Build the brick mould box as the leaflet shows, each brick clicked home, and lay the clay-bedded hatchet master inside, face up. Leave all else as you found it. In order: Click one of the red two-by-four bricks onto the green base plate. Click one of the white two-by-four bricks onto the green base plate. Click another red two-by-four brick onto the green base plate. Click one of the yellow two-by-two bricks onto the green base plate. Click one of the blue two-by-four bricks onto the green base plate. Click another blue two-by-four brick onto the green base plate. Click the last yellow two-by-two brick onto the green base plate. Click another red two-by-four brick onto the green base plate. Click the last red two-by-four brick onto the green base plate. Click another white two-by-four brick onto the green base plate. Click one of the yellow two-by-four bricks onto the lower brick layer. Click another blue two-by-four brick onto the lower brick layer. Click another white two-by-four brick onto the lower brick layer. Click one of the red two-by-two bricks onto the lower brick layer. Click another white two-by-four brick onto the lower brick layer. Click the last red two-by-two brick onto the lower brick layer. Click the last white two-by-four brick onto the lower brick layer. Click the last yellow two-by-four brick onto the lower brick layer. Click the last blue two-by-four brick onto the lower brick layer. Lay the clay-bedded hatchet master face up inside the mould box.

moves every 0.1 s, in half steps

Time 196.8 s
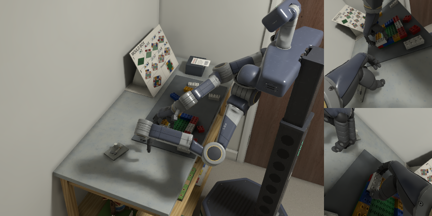C538 R512805600502600506408499539058t515509624i523582625m506582625r490543556l478542551e586752647 L495799559500600500493500400039t515480625i523426625m507426625r490460566l479461560e560761510

hold
Rt502526496i499490499m500489498
R501500502t501509500i500497500m500496500
R501498502t500499500i500501500m500501500
R501496502t500498500i500502500m500502500
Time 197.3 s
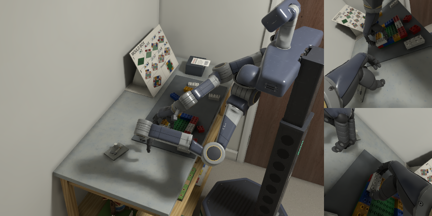C538 R511805600502600506408499539061t515506624i523583625m506583625r490543556l478542551e586752647 L494800559500600500493500400039t515480625i523426625m507426625r490460566l479461560e560761510

Rt500498500i500503500m500503500
Rt500497500i500504500m500504500
R504494499t500496500i500506500m500506500r500498504l500498504
R508482502494500502500t500498500r500499503l500499503e498494516
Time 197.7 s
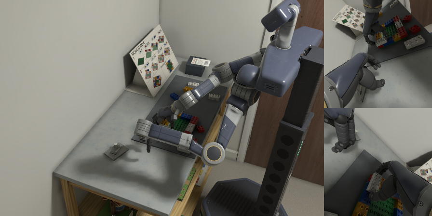C538 R512804600501600505408499539071t515503624i523588625m506588625r490542558l478540553e586752647 L494800559500600500493500400039t515480625i523426625m507426625r490460566l479461560e560761510

R511470502488500503500r500498506l501498506
R508478502t500501500r500499504l501500503
Rr500500504l500500503
Rt500501500r500500502l500500502
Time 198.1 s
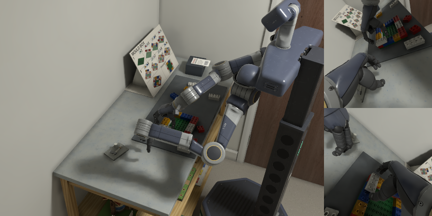C538 R513800600500600501408500540072t515503624i523590625m506590625r490541563l478540557e586751651 L494800559500600500493500400039t515480625i523426625m507426625r490460566l479461560e560761510

Rt500505500i500496500m500496500r500499503l500499503
Rt500512500i500488500m500488500l501499502
Rt500512500i500488500m500488500
Rt500511500i500488500m500488500r500500501
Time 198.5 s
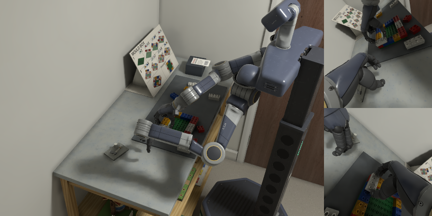C538 R512800600500600501408500540049t515514624i523578625m506578625r490540566l479539560e586751651 L494800559500600500493500400039t515480625i523426625m507426625r490460566l479461560e560761510

Rt500510500i500495500m500495500
Rt500502500i500495500m500495500
Rt500502500i500497500m500497500
Rt500501500i500498500m500499500
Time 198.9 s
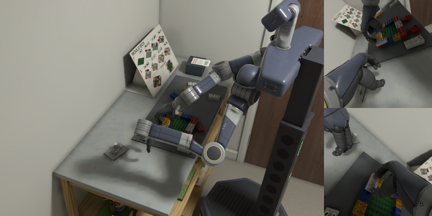C538 R512800600500600501408500540037t515520624i523572625m506572625r490540566l479539560e586751651 L494800559500600500493500400039t515480625i523426625m507426625r490460566l479461560e560761510

Rt501510498i500495499m500496499r500500498l500500498
Rt500502500i500499500m500499500r499500500l500501500
Rt500507499i500496499m500496499r500500499l500500499
R503504501t500497501i500502501m500501501r500500501l500500501
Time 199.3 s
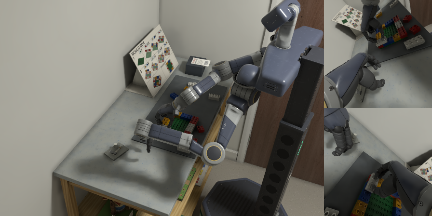C538 R512801600500600501408500540027t515526624i523568625m506569625r490540565l479539559e586751651 L494800559500600500493500400039t515480625i523426625m507426625r490460566l479461560e560761510

R503510501i500502500
R504520499t500496501
R506532501
R506540501t500496501i501502501m500503501
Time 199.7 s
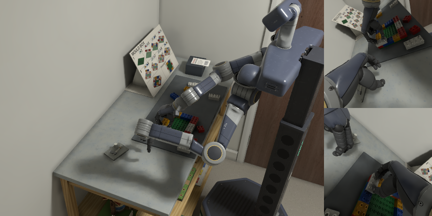C538 R512801599499600500408499539029t515525624i523570625m506569625r490540566l478539560e587752651 L495799559500600500493500400039t515480625i523426625m507426625r490460566l479461560e560761510

R505546504t500495501i501502501
R507546503m500503501
R507546503t502494502i501503501
Rm500503501
Rt503494502m501504501
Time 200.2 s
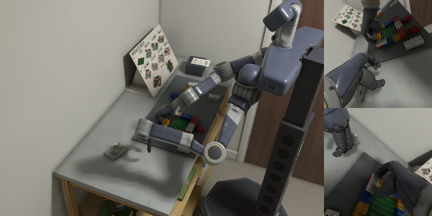C538 R512802599499600499408499539030t513525624i524570625m506570625r490540566l478539560e587752650 L495799559500600500493500400039t515480625i523426625m507426625r490460566l479461560e560761510

R508542502t503494502 L499500503
R507518503t504493502 L511500509499506498500
R505494504t504488502i500508501m500507501 L525500519499514498500
R508482516t504478500i500518499m500517500 L544498533500522500500
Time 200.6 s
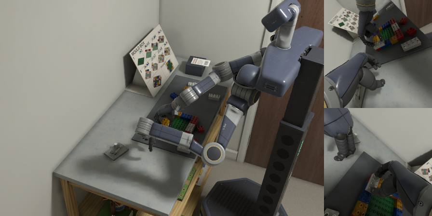C538 R512801600501600500408501539045t517516626i524575626m507576626r490540566l478539560e587752651 L498800562501600500486500401039t515480625i523426625m507426625r490460566l479461560e560762510

R518476534501498502500t500481499i500523498m499521499e503500541 L560496544501530502500
R531482558499496503500t498490499i500512499m500512499e514510568 L572496551500534500500
R537490581498494501500t498498499i499503500m500503499e526520583 L573498552500534500500
R539496592500494500500m500498500e536524587 L570502552500536500500
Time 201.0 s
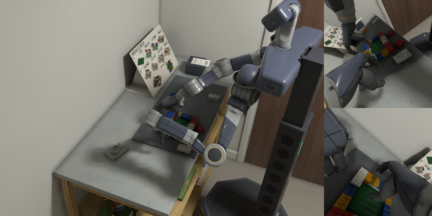C538 R518797614499600500407499536073t516503624i524591625m507591625r490540566l478539560e590754665 L513800573499600500461500408039t515480625i523426625m507426625r490460566l479461560e563765512

R539500594502494499500t499501500i500498500e544524584 L568502551500536500500
R540500593502494499500e550524579 L569502550502536499500
R540500593500496500500e557520575 L569500550501536497500
R540500593500496500500e564518571 L569500550499534498500
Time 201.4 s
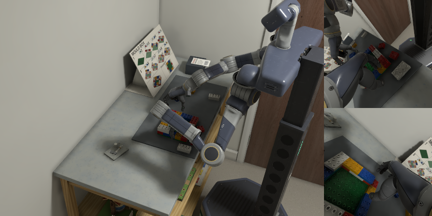C538 R527798635499600500406499533071t515504624i524590625m506590625r490540566l478539560e602760683 L528800584500600500437500423039t515480625i523426625m507426625r490460566l479461560e561767515

R539498594500494500500e568516566 L570500552500534500500
R541500595499494498500e571514561 L570500552500536500500
R541500595499494498500e575510556 L569500550500536500500
R540500596502494499500e576508550 L569502550500534500500
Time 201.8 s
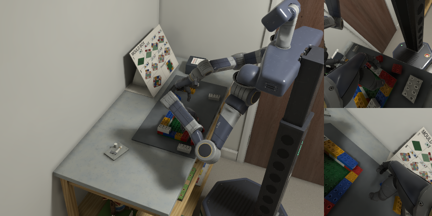C538 R536798659500600501404500527071t515504624i524590625m506590625r490540566l478539560e623764700 L545800597500600499416499445039t515480625i523426625m507426625r490460566l479461560e556769522

R539500594502494499500e576504543 L569502550500534500500
R540498593500496500500e579502536 L568504548502534499500
R541498595500496500500e579500532 L563508544502532499500
R540500596500494500500e578496527 L548518533500526500500
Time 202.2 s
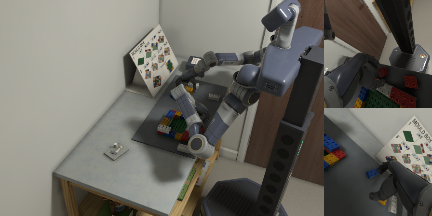C538 R544798678500600500403500524071t515504624i524590625m506590625r490540566l478539560e636764706 L558802606500600500406500465039t515480625i523426625m507426625r490460566l479461560e551770529

R539500594500494500500e573492523 L530522521500518500500
R540500593500496500500e569490517 L514520510502510499500
R539500592500496500500e564488513 L504516502
R538506590502494499500 L502510499500500500500
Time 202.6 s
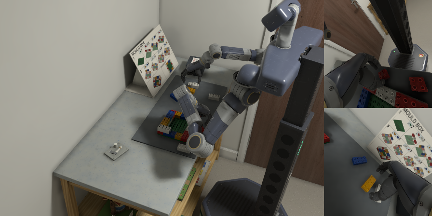C538 R553798698500600500402500520071t515504624i524590625m506590625r490540566l478539560e653762710 L560806608500600500404500471039t515480625i523426625m507426625r490460566l479461560e550771532

R534516583502494499500 L502506499
R524528558500496500500 L502504499
R514536532
R507530510 L499502498
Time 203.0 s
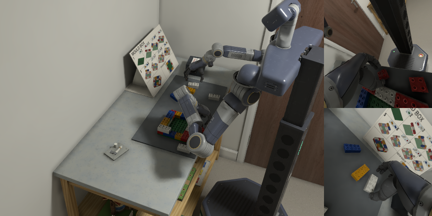C538 R557805710500600500402500518071t515504624i524590625m506590625r490540566l478539560e661763709 L560807608500600500404500471039t515480625i523426625m507426625r490460566l479461560e550771532

R503518501
R501510497
R501506497
hold
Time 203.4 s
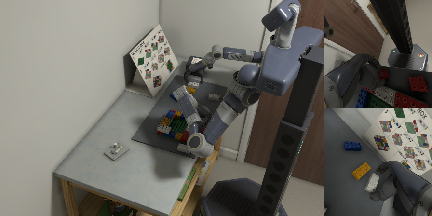C538 R557807710500600500402500518071t515504624i524590625m506590625r490540566l478539560e661764708 L560807608500600500404500471039t515480625i523426625m507426625r490460566l479461560e550771532

R502500499
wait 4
R501500497 L501500497
hold
R501498497
hold
hold
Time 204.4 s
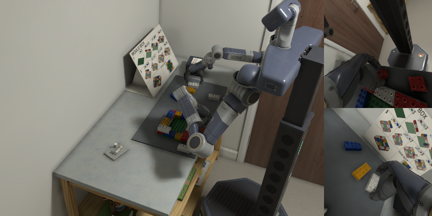C538 R557807709500600500402500518071t515504624i524590625m506590625r490540566l478539560e661764708 L560807608500600500404500471039t515480625i523426625m507426625r490460566l479461560e550771532

L502504499
L502510499
L502516499
L502520499t500494500i500504500m499504500
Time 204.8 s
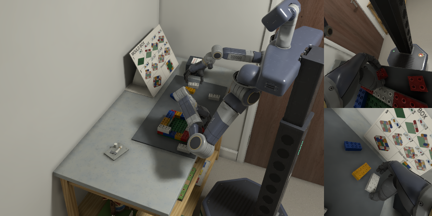C538 R557807709500600500402500518071t515504624i524590625m506590625r490540566l478539560e661764708 L560810608500600500404500471039t515480625i523426625m507426625r490460566l479461560e551772532

L502518499i500510500m499511500
L501510497t500494499i500507500m500510500
L501504497t500498500i500502500m500501500
Lt501488497i500504499m500503498r500500499l500500499
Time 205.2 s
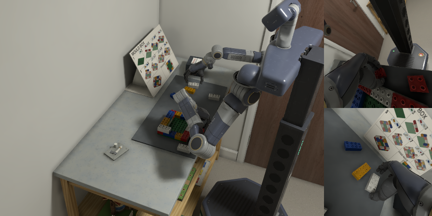C538 R557807710500600500402500518071t515504624i524590625m506590625r490540566l478539560e661764708 L560812608500600500404500471029t515476625i524432626m506432626r490460566l479461560e552773532

Lt502477493i499509497m500508496r500500497l500500497
L501496497t503469489i498514496m499513495l501500497
L502480499t503471490r500500497
L502458499i498515496m499514495r500500497l501499498
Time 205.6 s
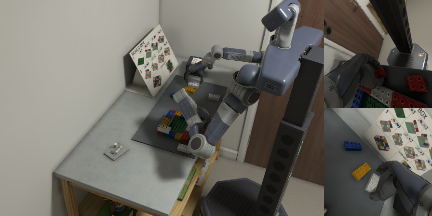C538 R557807709500600500402500518071t515504624i524590625m506590625r490540566l478539560e661764708 L560811608500600500404500471026t515473624i523432625m506432625r490460563l479461557e552772532

L499440498500490500500i498516495l501500498
L492432496500478500500r500500497l500500498e489484488
L476440489500470500500e496484479
L461454485500466500500t502473491i499514496m500513495r500499497l500500498e505490475
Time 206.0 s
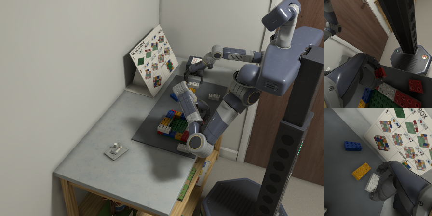C538 R557807710500600500402500518071t515504624i524590625m506590625r490540566l478539560e661764708 L557797607500600500409500458026t515473624i523433625m506433625r490460559l479460554e550769529

L450470478500464500500e511494473
L443484475500462500500t502474491i499513496m500512495l500499498e516496473
L438494476500462500500t502475491r499499499e517498475
L437498477500464500500t502475492m500512496e516498477
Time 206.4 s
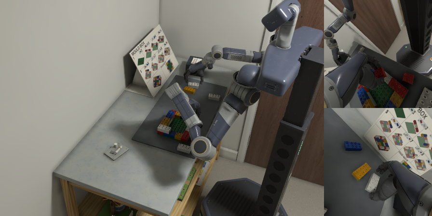C538 R557807709500600500402500518071t515504624i524590625m506590625r490540566l478539560e661764708 L543793602501600500428500431026t515473624i524433625m506433625r490459557l478459552e554768522

L438500476501464502500r500499499l500499499
L438502476501464502500
R502500499 L441506477500464500500
L444510477498466501500t502476492r499499499
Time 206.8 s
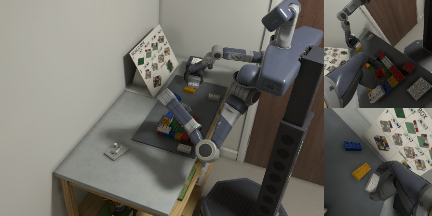C538 R557807709500600500402500518071t515504624i524590625m506590625r490540566l478539560e661764708 L530793597501600500447501416026t515473624i524433625m507432625r490458556l478459551e557768520

L457514483498472501500
L476520489500480500500
L492518496501490502500
L499514498
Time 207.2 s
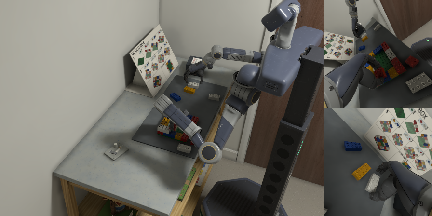C538 R557807709500600500402500518071t515504624i524590625m506590625r490540566l478539560e661764708 L524798595500600500461500408026t515474624i524433625m507432625r489457556l478458551e560771520

L502508499
L502504499500500500500
hold
L503500501
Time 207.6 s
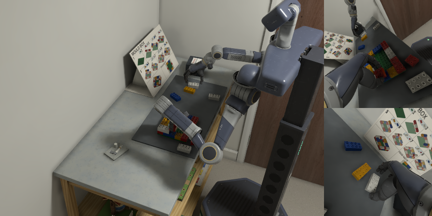C538 R557807709500600500402500518071t515504624i524590625m506590625r490540566l478539560e661764708 L524799595500600500461500408026t515474624i524433625m507432625r489458556l478458551e560771520

hold
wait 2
L503504501500498500500
L504508499500496500500
L504514499e505502497
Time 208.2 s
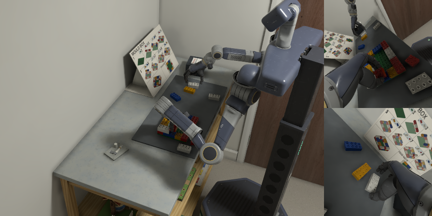C538 R557807709500600500402500518071t515504624i524590625m506590625r490540566l478539560e661764708 L524800595500600500462500407026t515474624i524433625m507432625r489458556l478458551e562772519

L502518499t503476492i498512496r500499500
L500518500
L498516501
L498510501
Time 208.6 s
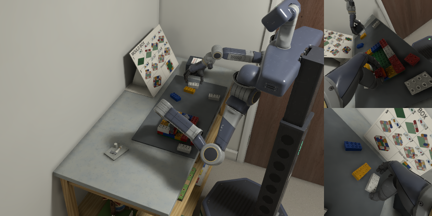C538 R557807709500600500402500518071t515504624i524590625m506590625r490540566l478539560e661764708 L524804595500600500462500407026t516474624i523433625m507433625r490457556l478458551e562772520

L501506502
L502504503t503475491i499513496m499512495
L503502505
L501500497
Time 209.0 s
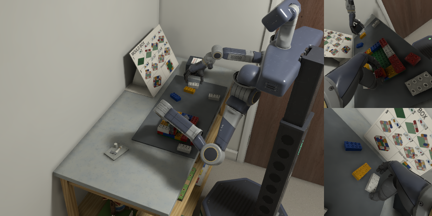C538 R557807709500600500402500518071t515504624i524590625m506590625r490540566l478539560e661764708 L524805596500600500462500407026t517474624i524433625m506433625r490457556l478458551e562773520

L497500488t502472490i498514496m499513495
L499502491i498515496
L504504502t502472490
hold
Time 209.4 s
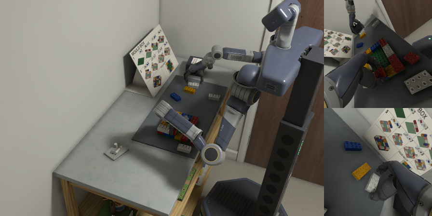C538 R557807709500600500402500518071t515504624i524590625m506590625r490540566l478539560e661764708 L524805595500600500462500407026t515474624i523433625m506433625r490457556l478458551e563773520

Lt503471490
L502502503
hold
hold
L503508501
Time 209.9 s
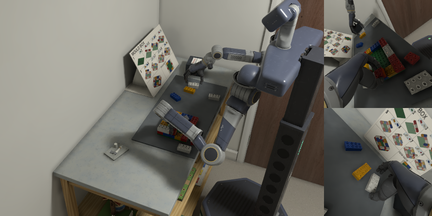C538 R557807709500600500402500518071t515504624i524590625m506590625r490540566l478539560e661764708 L524805595500600500462500407026t515474624i523433625m506433625r490457556l478458551e563773520

L503514501
L503518501
L501516502
L501516502
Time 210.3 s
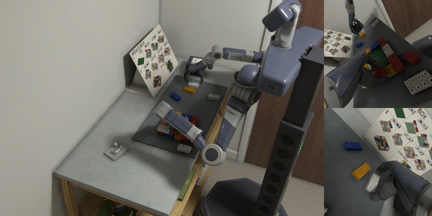C538 R557807709500600500402500518071t515504624i524590625m506590625r490540566l478539560e661764708 L524806595500600500462500407025t515474624i523434625m506433624r490457556l478458551e563773520

hold
hold
L503506501t501484496i499507498m500506498
L502500499t500499500i500500501m500501500
L502500499t500501500i500499500m500499500
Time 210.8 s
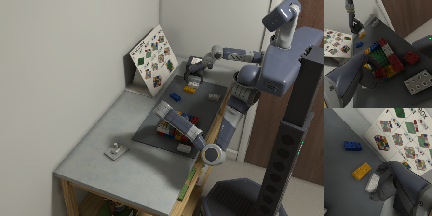C538 R557807709500600500402500518071t515504624i524590625m506590625r490540566l478539560e661764708 L524806595500600500462500407027t515475624i523433625m506433625r490457556l478458551e563773520

L502496499t500502500i500498500m500498500
L503482501t500503500i500497500m500496500
L505466497t500505500i500495500m500494500r500501502l500501501
L517460475m500497500r500500504l500501504
